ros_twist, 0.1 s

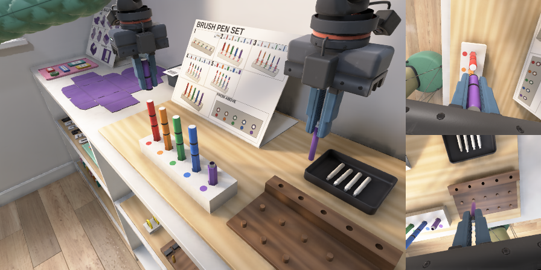R 623 -29 225, 0 0 -100, -18 -98 0, 7. L 615 351 217, 0 0 -100, 95 -31 0, 17. Camera 277 -103 435, 62 55 -56, 63 -78 -6

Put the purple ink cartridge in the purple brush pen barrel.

right_twist: {linear: {x: -0.053, y: 0.204, z: 0.098}, angular: {x: 0.00, y: 0.00, z: 0.00}}
right_gripper: {position: 0.000}
left_twist: {linear: {x: 0.000, y: 0.000, z: 0.000}, angular: {x: 0.00, y: 0.00, z: 0.00}}
left_gripper: {position: 0.012}
